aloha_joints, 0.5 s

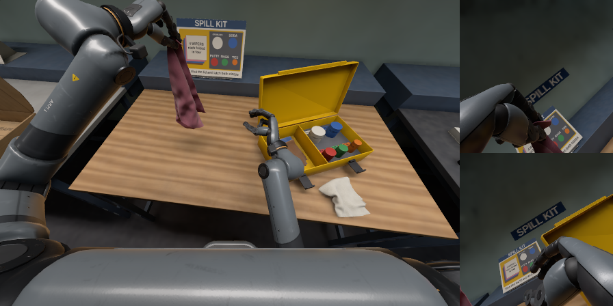R joints -18 -6 -22 127 12 -20 46, 544 -73 266, 60 78 -18, 78 -52 35, 27, tips 17 25 123, 25 69 125, 6 68 125, -13 40 67. L joints 35 58 -14 127 41 -54 35, 618 154 487, 60 -28 -75, -67 32 -67, 0, tips 17 -38 125, 24 -53 126, 6 -52 125, -14 -43 56. Torso joints 711. Base. Head 0 55. Camera 122 1 655, 57 0 -82, 0 -100 0
[0.603, 1.010, -0.237, 2.222, 0.711, -0.936, 0.613, 0.00, 0.017, -0.038, 0.125, 0.024, -0.053, 0.126, 0.006, -0.052, 0.125, -0.014, -0.043, 0.056, -0.312, -0.099, -0.379, 2.212, 0.210, -0.350, 0.795, 0.28, 0.017, 0.025, 0.123, 0.025, 0.069, 0.125, 0.006, 0.068, 0.125, -0.013, 0.040, 0.067, 0.711, 0.000, 0.000, 0.000, 0.001, 0.961]

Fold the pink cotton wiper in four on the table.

[0.614, 1.010, -0.232, 2.222, 0.697, -0.951, 0.628, 0.00, 0.019, -0.061, 0.117, 0.023, -0.039, 0.120, 0.006, -0.041, 0.120, -0.013, -0.042, 0.057, -0.323, -0.108, -0.392, 2.202, 0.150, -0.333, 0.849, 0.28, 0.016, 0.025, 0.123, 0.026, 0.069, 0.125, 0.006, 0.068, 0.125, -0.013, 0.040, 0.066, 0.712, 0.000, 0.000, 0.000, 0.001, 0.961]
